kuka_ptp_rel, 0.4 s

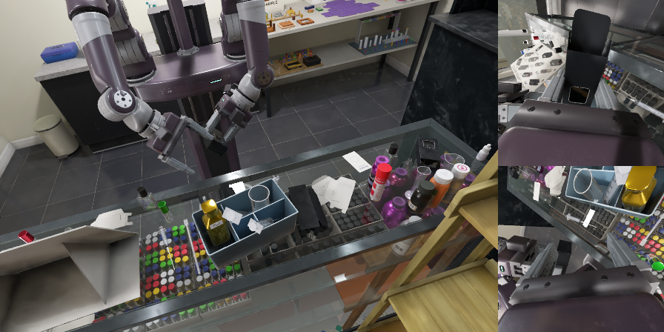R joints -3 37 9 95 53 48 107, 507 -37 211, 6 60 -80, 60 -66 -45, 94. L joints -1 23 32 110 90 48 -81, 409 17 173, 15 -74 -65, 5 67 -74, 55. Torso joints 940. Base. Camera 1073 14 682, -70 10 -70, 24 96 -11

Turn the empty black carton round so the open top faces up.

R: PTP_REL {A1 3.80, A2 -3.67, A3 1.46, A4 -0.41, A5 -10.71, A6 0.89, A7 -34.38}
L: PTP_REL {A1 0.25, A2 1.15, A3 -3.41, A4 4.22, A5 3.05, A6 0.56, A7 25.88}
L: GRIP(51.2)
